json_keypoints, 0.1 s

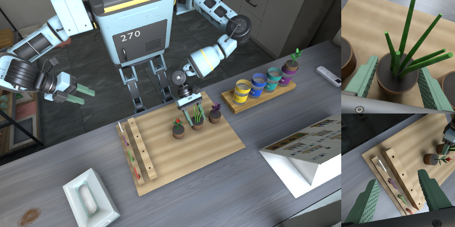R 367 -313 284, 0 58 -81, 25 79 56, 56. L 516 83 65, 74 6 -67, 8 -100 0, 57. Base. Camera 960 -186 841, -56 18 -81, 40 91 -7
{"right": {"points": [366.7, -382.4, 381.2, 357.6, -342.5, 262.2, 376.5, -282.7, 304.9]}, "left": {"points": [427.3, 75.8, 144.5, 519.5, 44.2, 64.6, 513.5, 120.9, 64.4]}, "base": [0.0, 0.0, 0.000]}

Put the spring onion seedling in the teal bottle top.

{"right": {"points": [366.4, -382.3, 381.6, 357.4, -342.5, 262.6, 376.2, -282.7, 305.3]}, "left": {"points": [427.3, 75.8, 178.5, 519.4, 45.5, 98.6, 513.6, 119.6, 98.4]}, "base": [0.1, 0.0, 0.000]}
